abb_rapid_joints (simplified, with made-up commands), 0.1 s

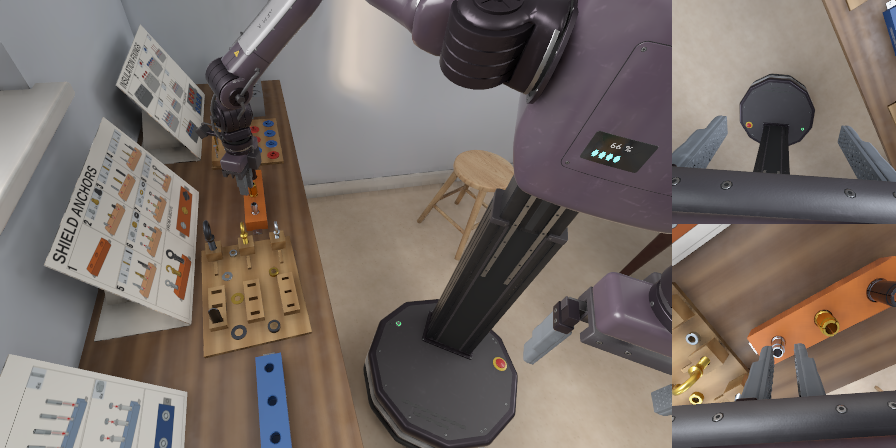R joints 71 121 -122 85 -43 13 -43, 55 -669 113, 0 0 -100, -98 -18 0, 20. L joints 153 -1 -131 115 -27 43 -154, 375 -19 385, 0 0 -100, 0 -100 0, 110. Torso joints 822. Base. Camera 593 -226 730, -63 -22 -75, -39 92 5
T_ROB_R: MoveAbsJ [71.4,120.8,-121.7,85.3,-42.6,12.6,-43.1], v10, fine, tool0;
T_ROB_R: g_MoveTo 19.8;
T_ROB_L: MoveAbsJ [152.8,-0.9,-131.5,114.8,-26.9,42.6,-153.6], v10, fine, tool0;
T_ROB_L: g_MoveTo 110.0;
Set_torso [821.7];
Set_base [0.0,0.0,0.0];

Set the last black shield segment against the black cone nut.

T_ROB_R: MoveAbsJ [70.5,119.1,-115.8,90.0,-46.9,9.3,-42.2], v300, fine, tool0;
T_ROB_L: MoveAbsJ [152.8,-0.9,-131.4,114.8,-26.9,42.6,-153.5], v10, fine, tool0;
